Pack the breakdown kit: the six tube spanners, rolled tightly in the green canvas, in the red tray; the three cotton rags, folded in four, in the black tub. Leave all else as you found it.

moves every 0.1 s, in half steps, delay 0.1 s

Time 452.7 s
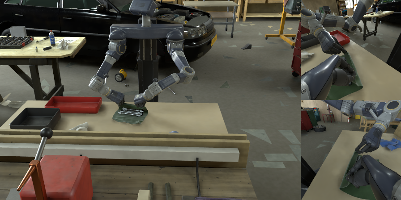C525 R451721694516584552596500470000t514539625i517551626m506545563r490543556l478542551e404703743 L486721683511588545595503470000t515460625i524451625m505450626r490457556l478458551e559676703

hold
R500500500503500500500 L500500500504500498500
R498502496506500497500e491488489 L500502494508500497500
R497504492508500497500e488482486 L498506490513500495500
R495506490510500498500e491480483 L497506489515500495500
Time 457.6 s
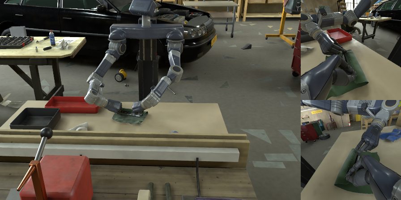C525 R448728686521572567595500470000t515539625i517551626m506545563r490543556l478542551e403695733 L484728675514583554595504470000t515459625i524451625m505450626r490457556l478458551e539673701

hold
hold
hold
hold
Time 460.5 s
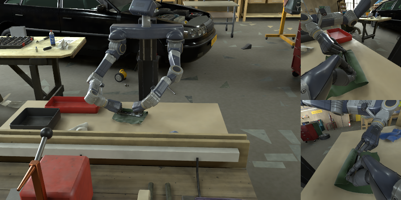C525 R448728686521572567595500470000t515539625i517551626m506545563r490543556l478542551e403695733 L484728675514583554595504470000t515459625i524451625m505450626r490457556l478458551e539673701

hold
R501500499501500499500 L503500500497498500500
R500500494504500498500 L501500496496498502500
R498502490507500498500 L500502494493500502500
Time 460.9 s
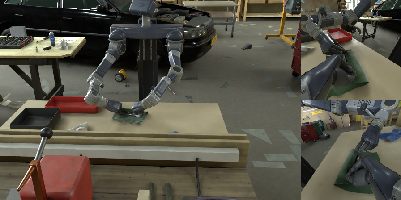C525 R448728686521570568595500470000t515539625i517551626m506545563r490543556l478542551e403694732 L484728675513584553595504470000t515459625i524451625m505450626r490457556l478458551e540673701

R497502489508500497500 L498502493492500503500
R498502490508500497500 L500502492492500503500
R500502492507500498500 L500502492493498502500
R500502494504500498500 L498502496496498502500
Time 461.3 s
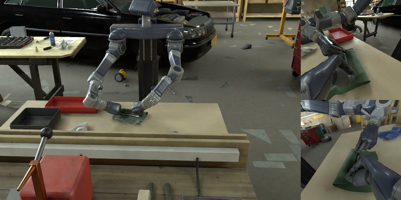C525 R447729683523565572595500470000t515539625i517551626m506545563r490543556l478542551e406691728 L483729672512587548596503471000t515459625i524451625m505450626r490457556l478458551e540673700

R498500496503500500500 L501500499496500502500
hold
hold
hold
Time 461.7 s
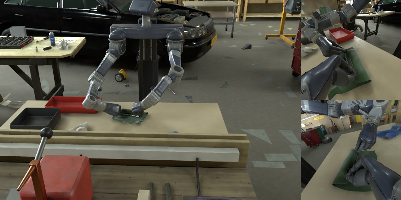C525 R447729682523565573595500470000t515539625i517551626m506545563r490543556l478542551e407690726 L483729671511588547595504471000t515459625i524451625m505450626r490457556l478458551e541673700

hold
hold
hold
hold
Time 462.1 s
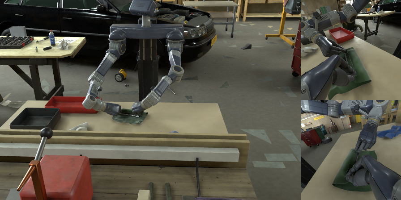C525 R447729682523565573595500470000t515539625i517551626m506545563r490543556l478542551e407690726 L483729671511588547595504471000t515459625i524451625m505450626r490457556l478458551e541673700

hold
hold
hold
hold
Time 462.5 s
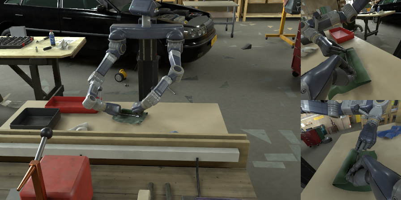C525 R447729682523565573595500470000t515539625i517551626m506545563r490543556l478542551e407690726 L483729671511588547595504471000t515459625i524451625m505450626r490457556l478458551e541673700

hold
hold
hold
hold
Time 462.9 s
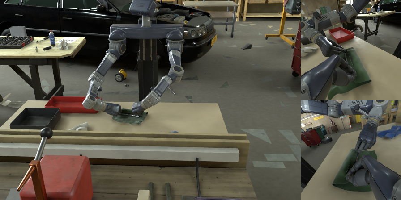C525 R447729682523565573595500470000t515539625i517551626m506545563r490543556l478542551e407690726 L483729671511588547596504471000t515459625i524451625m505450626r490457556l478458551e541673700

hold
hold
hold
hold
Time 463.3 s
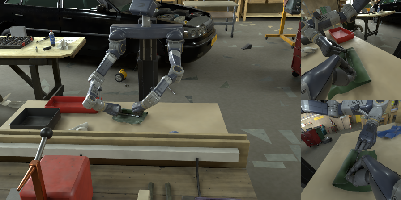C525 R447729682523565573595500470000t515539625i517551626m506545563r490543556l478542551e407690726 L483729671511588547596504471000t515459625i524451625m505450626r490457556l478458551e541673700

hold
hold
hold
hold
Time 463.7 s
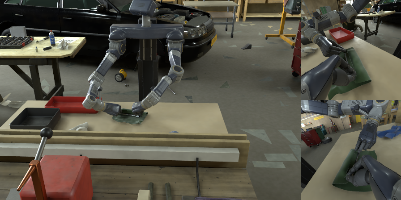C525 R447729682523565573595500470000t515539625i517551626m506545563r490543556l478542551e407690726 L483729671511588547595504471000t515459625i524451625m505450626r490457556l478458551e541673700

hold
hold
hold
hold
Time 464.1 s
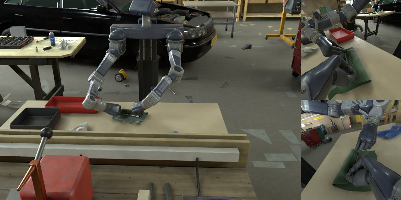C525 R447729682523565573595500470000t515539625i517551626m506545563r490543556l478542551e407690726 L483729671511588547595504471000t515459625i524451625m505450626r490457556l478458551e541673700

hold
hold
hold
hold
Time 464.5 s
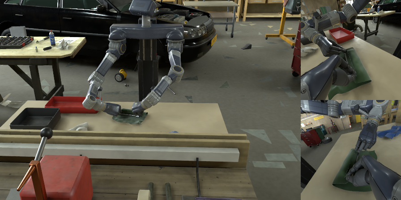C525 R447729682523565573595500470000t515539625i517551626m506545563r490543556l478542551e407690726 L483729671511588547595504471000t515459625i524451625m505450626r490457556l478458551e541673700

hold
hold
hold
hold
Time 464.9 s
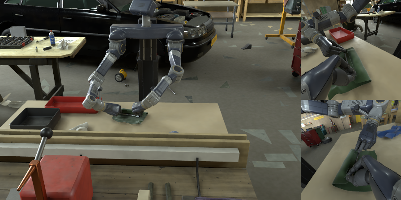C525 R447729682523565573595500470000t515539625i517551626m506545563r490543556l478542551e407690726 L483729671511588547595504471000t515459625i524451625m505450626r490457556l478458551e541673700

hold
hold
hold
hold
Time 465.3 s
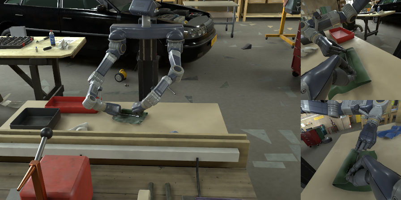C525 R447729682523565573595500470000t515539625i517551626m506545563r490543556l478542551e407690726 L483729671511588547596504471000t515459625i524451625m505450626r490457556l478458551e541673700

hold
hold
hold
hold
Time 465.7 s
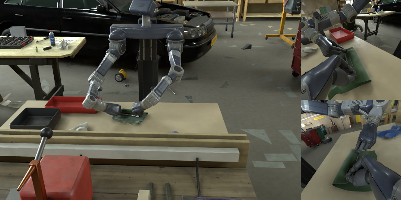C525 R447729682523565573595500470000t515539625i517551626m506545563r490543556l478542551e407690726 L483729671511588547595504471000t515459625i524451625m505450626r490457556l478458551e541673700

hold
hold
hold
hold
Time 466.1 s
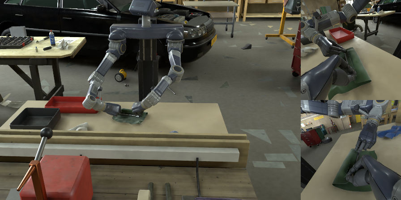C525 R447729682523565573595500470000t515539625i517551626m506545563r490543556l478542551e407690726 L483729671511588547595504471000t515459625i524451625m505450626r490457556l478458551e541673700

hold
hold
hold
hold
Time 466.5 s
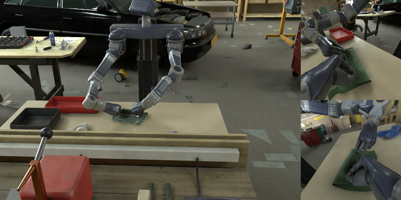C525 R447729682523565573595500470000t515539625i517551626m506545563r490543556l478542551e407690726 L483729671511588547595504471000t515459625i524451625m505450626r490457556l478458551e541673700

hold
hold
hold
hold
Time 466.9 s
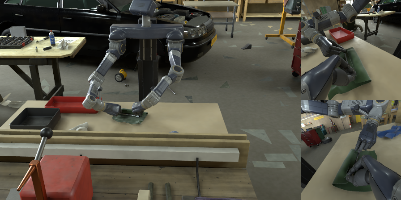C525 R447729682523565573595500470000t515539625i517551626m506545563r490543556l478542551e407690726 L483729671511588547595504471000t515459625i524451625m505450626r490457556l478458551e541673700

hold
hold
hold
hold
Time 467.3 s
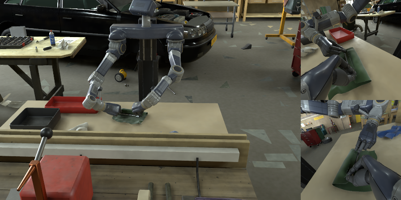C525 R447729682523565573595500470000t515539625i517551626m506545563r490543556l478542551e407690726 L483729671511588547596504471000t515459625i524451625m505450626r490457556l478458551e541673700

hold
hold
hold
hold
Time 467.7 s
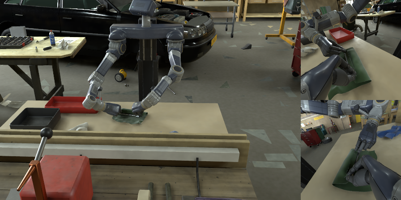C525 R447729682523565573595500470000t515539625i517551626m506545563r490543556l478542551e407690726 L483729671511588547595504471000t515459625i524451625m505450626r490457556l478458551e541673700

hold
hold
hold
hold
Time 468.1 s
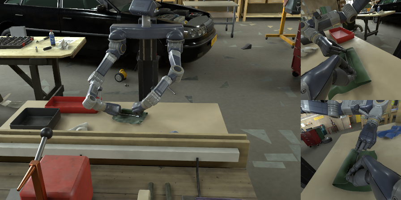C525 R447729682523565573595500470000t515539625i517551626m506545563r490543556l478542551e407690726 L483729671511588547595504471000t515459625i524451625m505450626r490457556l478458551e541673700

hold
hold
hold
hold
